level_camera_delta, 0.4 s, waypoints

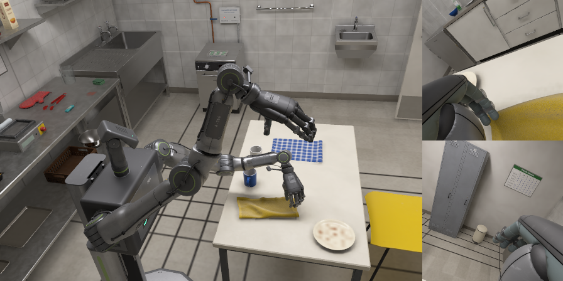R 178 600 885, 25 96 11, 90 -19 -40, 114, tips 18 -13 147, 25 124 148, 5 125 149, -15 125 145, -33 123 122. L 298 1390 1378, 0 100 0, -27 0 96, 36, tips 18 -29 148, 25 -83 149, 5 -83 149, -15 -83 145, -33 -85 130. Camera 1459, -5 57 82, 100 9 0

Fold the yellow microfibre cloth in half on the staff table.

R500500500 L504502528501447501501t500501500m500499500r500500500
